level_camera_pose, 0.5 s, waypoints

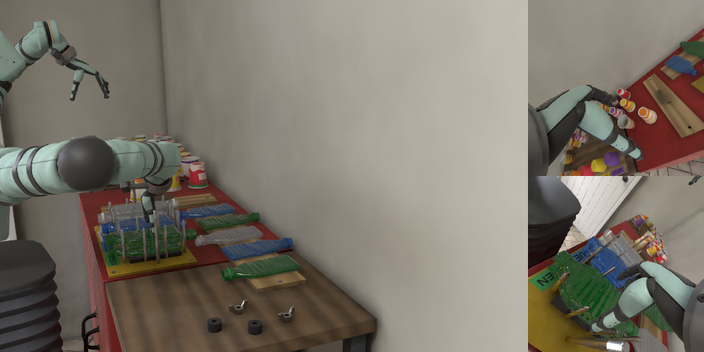R -272 426 1225, 0 100 0, -37 0 93, 56, tips 13 -8 104, 13 86 104, 5 36 62. L -514 165 1628, 0 100 0, -84 0 -54, 81, tips 13 10 103, 18 -89 104, 3 -90 105. Base. Camera 506, 0 25 97, 100 2 0
R432606556500600500463500593056t500500500i500500500m500500500 L371541657500600500416500446081t500500500i500500500m500500500 B500500500

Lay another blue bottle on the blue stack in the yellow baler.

R447587556500600500463500593057m500500499
